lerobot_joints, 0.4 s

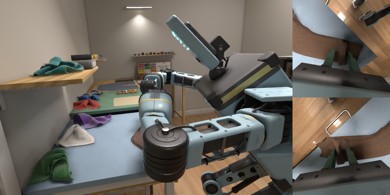R joints 139 37 -96 114 -83 87 -93, 479 -137 784, 1 -1 -100, 17 99 0, 31. L joints 127 32 -82 122 93 -97 135, 425 96 784, 1 0 -100, -70 71 -1, 38. Torso joints 218. Base. Camera 394 734 1162, 11 -96 -25, -99 -10 -5
{"right_j1.pos": 138.9, "right_j2.pos": 36.9, "right_j3.pos": -95.8, "right_j4.pos": 114.1, "right_j5.pos": -82.5, "right_j6.pos": 87.3, "right_j7.pos": -93.5, "right_grip.pos": 29, "left_j1.pos": 127.0, "left_j2.pos": 31.7, "left_j3.pos": -81.6, "left_j4.pos": 122.3, "left_j5.pos": 92.7, "left_j6.pos": -97.0, "left_j7.pos": 135.4, "left_grip.pos": 34, "t1.pos": 218.2, "forward.pos": 0.0, "left.pos": 0.0, "turn_left.pos": 0.0}

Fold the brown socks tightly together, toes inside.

{"right_j1.pos": 138.4, "right_j2.pos": 37.0, "right_j3.pos": -96.1, "right_j4.pos": 114.3, "right_j5.pos": -83.1, "right_j6.pos": 87.0, "right_j7.pos": -93.5, "right_grip.pos": 26, "left_j1.pos": 126.6, "left_j2.pos": 31.8, "left_j3.pos": -81.9, "left_j4.pos": 122.4, "left_j5.pos": 92.2, "left_j6.pos": -96.7, "left_j7.pos": 135.3, "left_grip.pos": 32, "t1.pos": 218.2, "forward.pos": 0.0, "left.pos": 0.0, "turn_left.pos": 0.0}
